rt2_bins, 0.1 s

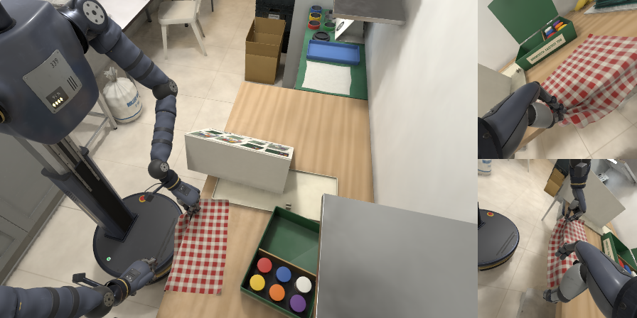R 377 -304 61, 0 -1 -100, 18 98 -1, 75, tips 15 2 124, 24 92 125, 6 92 125, -10 40 66, -22 39 59. L 420 -24 21, 3 -10 -99, -100 8 -4, 0, tips 12 -39 125, 26 -46 124, 7 -52 126, -10 -43 56, -22 -42 51. Base. Camera 735 -415 1002, -17 57 -81, 96 29 0

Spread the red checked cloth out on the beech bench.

0 129 129 128 128 128 128 56 128 128 128 128 128 128 128 128 128 128 128 128 128 128 128 127 128 128 128 128 128 254 128 128 128 128 128 128 128 128 128 128 128 128 128 128 128 129 128 129
